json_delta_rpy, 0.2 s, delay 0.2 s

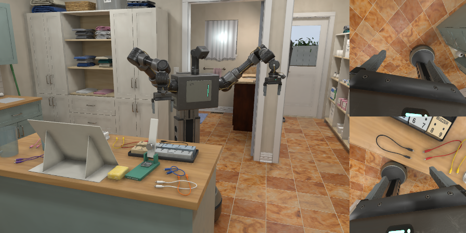R 443 -391 213, 0 0 -100, 0 -100 0, 110. L 464 432 279, 0 0 -100, 0 -100 0, 110. Base. Camera 2134 -893 631, -92 32 -25, 33 95 0

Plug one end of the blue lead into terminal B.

{"base": {"forward": 20.6, "left": 0.0, "turn_left": 0.0}}
